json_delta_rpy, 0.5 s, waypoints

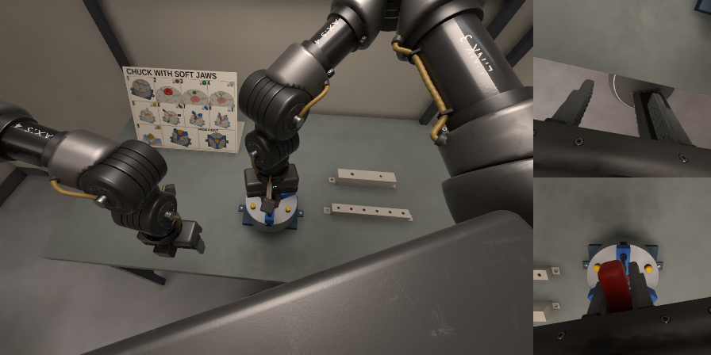R 362 -107 1020, -4 1 -100, 15 99 1, 17. L 332 121 973, 0 0 -100, -38 -92 0, 69. Base. Head -17 56. Camera 119 -21 1511, 54 -17 -83, -30 -96 0

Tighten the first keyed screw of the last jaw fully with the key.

{"right": {"position": {"x": 6.0, "y": -0.7, "z": 15.7}, "rotation": {"roll": -0.1, "pitch": -0.2, "yaw": -25.5}, "grip": 0.00}, "left": {"position": {"x": -0.1, "y": -0.1, "z": 0.0}}, "base": {"forward": 0.1, "left": 0.0, "turn_left": 0.0}}
